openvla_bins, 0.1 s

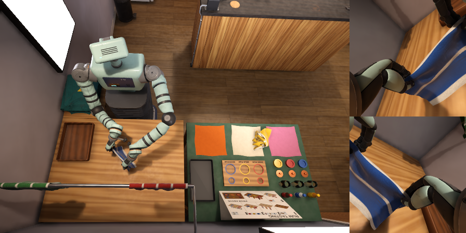R -446 232 1363, -3 42 91, -70 64 -32, 1, tips 13 34 103, 17 48 105, 3 48 104. L -329 338 1328, -3 43 90, 69 -64 32, 1, tips 14 -36 102, 18 -49 105, 3 -50 104. Base. Camera 1495, 4 -37 -93

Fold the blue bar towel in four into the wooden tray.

128 128 121 125 129 127 0 128 128 128 128 128 128 128 128 128 128 128 121 126 127 128 1 128 128 128 128 128 128 128 128 128 128 128 128
